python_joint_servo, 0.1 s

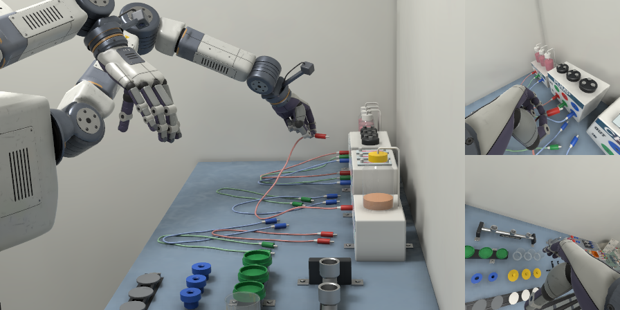R joints 124 8 -79 95 -92 101 -93, 444 77 345, 0 0 -100, 100 0 0, 96, tips 15 -12 123, 21 106 124, 4 106 125, -13 107 122, -28 104 102. L joints 26 128 -60 93 82 -45 111, 283 800 155, 38 10 -92, 33 -94 4, 0, tips 18 -37 106, 19 -52 108, 7 -44 67, -10 -41 59, -21 -41 54. Torso joints 625. Base. Camera 1346 -791 614, -62 74 -25, 77 63 -5
right.servo_j([2.172, 0.135, -1.377, 1.663, -1.598, 1.761, -1.621])
right.gripper.move(0.096)
right.move_thumb(0.015, -0.012, 0.123)
right.move_index(0.021, 0.106, 0.124)
right.move_middle(0.004, 0.106, 0.125)
right.move_ring(-0.013, 0.107, 0.122)
right.move_little(-0.028, 0.104, 0.102)
left.servo_j([0.462, 2.235, -1.049, 1.621, 1.428, -0.780, 1.941])
left.gripper.move(0.000)
left.move_thumb(0.018, -0.037, 0.106)
left.move_index(0.019, -0.052, 0.108)
left.move_middle(0.007, -0.044, 0.067)
left.move_ring(-0.010, -0.041, 0.059)
left.move_little(-0.021, -0.041, 0.054)
torso.move(0.625)
base.move(0.000, 0.000, 0.000)

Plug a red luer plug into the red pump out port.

right.servo_j([2.172, 0.133, -1.378, 1.661, -1.598, 1.761, -1.622])
left.servo_j([0.390, 2.158, -1.039, 1.544, 1.390, -0.857, 2.095])
left.move_thumb(0.018, -0.040, 0.105)
left.move_index(0.020, -0.050, 0.107)
left.move_little(-0.021, -0.040, 0.054)
